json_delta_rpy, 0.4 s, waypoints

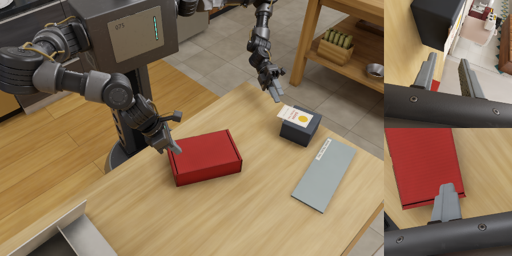R 583 -123 156, 22 42 -88, 93 -35 6, 0. L 542 373 93, 91 -33 -24, 24 -2 97, 35. Base. Camera 1157 -430 938, -58 37 -73, 57 82 -3

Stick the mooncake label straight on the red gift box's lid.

{"right": {"position": {"x": -0.1, "y": -0.2, "z": 0.1}, "grip": 0.01}, "left": {"position": {"x": 45.5, "y": -16.4, "z": -13.0}, "rotation": {"roll": 0.3, "pitch": 0.4, "yaw": -0.4}}}
